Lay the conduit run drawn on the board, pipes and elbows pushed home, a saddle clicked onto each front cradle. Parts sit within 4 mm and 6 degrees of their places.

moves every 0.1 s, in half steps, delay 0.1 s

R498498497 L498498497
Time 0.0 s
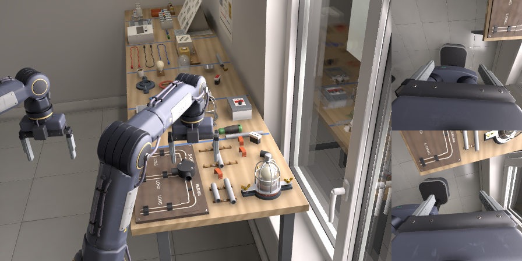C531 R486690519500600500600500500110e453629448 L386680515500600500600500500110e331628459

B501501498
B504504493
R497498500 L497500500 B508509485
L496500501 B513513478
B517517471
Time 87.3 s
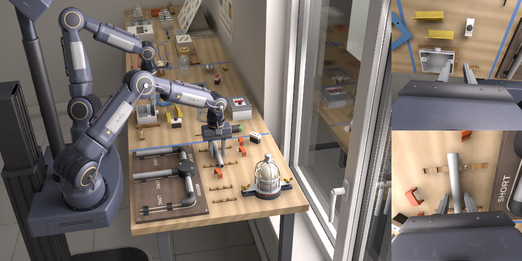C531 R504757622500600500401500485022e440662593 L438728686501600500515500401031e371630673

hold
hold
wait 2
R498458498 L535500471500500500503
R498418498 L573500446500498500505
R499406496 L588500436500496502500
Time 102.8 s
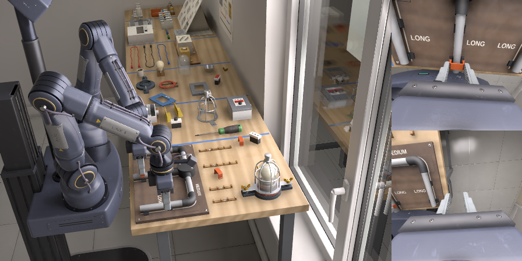C531 R462728517500600500515500401031e395629517 L434745586499600500514500401036e402630630

hold
hold
R497498504 L497498504
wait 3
L500502502
L500506502
L500510502500500502500
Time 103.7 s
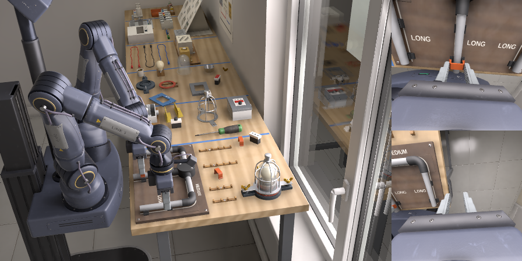C531 R462728517500600500515500401031e395630517 L435745586499600500514500401036e402630630

L498510502
L498510500
L498510502
L498510502
L498510502
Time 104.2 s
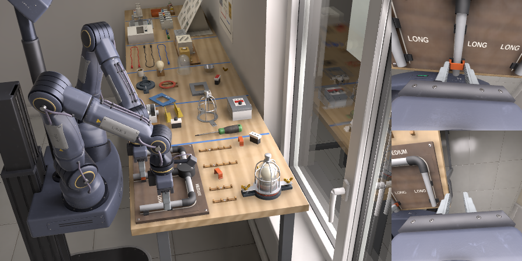C531 R462728517500600500515500401031e395630517 L435748586498600500514500401036e404631628

L498510502
L498512502
R498498502 L498516502
L497518504
hold
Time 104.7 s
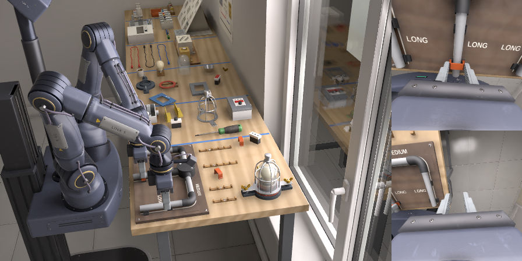C531 R462728517500600500515500401031e395629517 L435749586499600500514500401036e404632628

hold
L498510502
L498504502
L498500502
L498496502
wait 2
L498496502500500502512
L498498502
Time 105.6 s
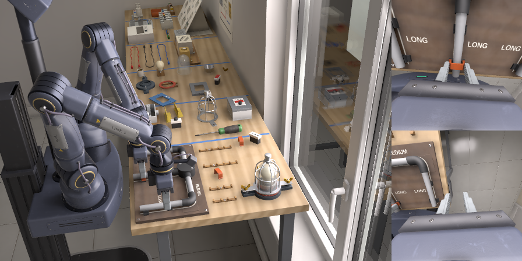C531 R462728517500600500515500401031e395630517 L435749586498600500514500401036e404632628

hold
L498498502500500500500
hold
hold
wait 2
L509466507
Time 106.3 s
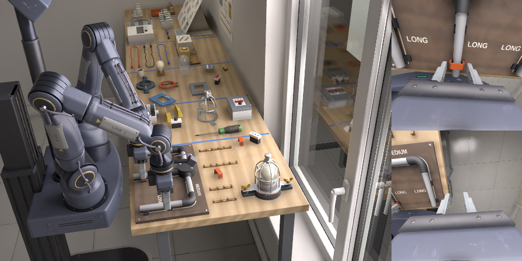C531 R462728517500600500515500401031e395630517 L435749586498600500514500401048e404632628

L522434515
L538438528
R501498508500500500503 L555460539500500498500
R520500539500496500500 L574476548501500496500
R539502575500492498506 L583484553501502496503
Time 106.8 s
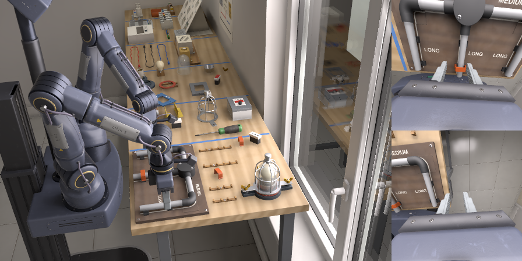C531 R464728521500600501516501401031e397629519 L448736594500600500514500401048e403630638

R549502590500492500500 L588486558
R549500592500492500509e559494565 L588486558501500496500
R550500595500490498500 L588486558
R547500592500490498503 L585486555501502496500
R547502590500490500500 L583486553
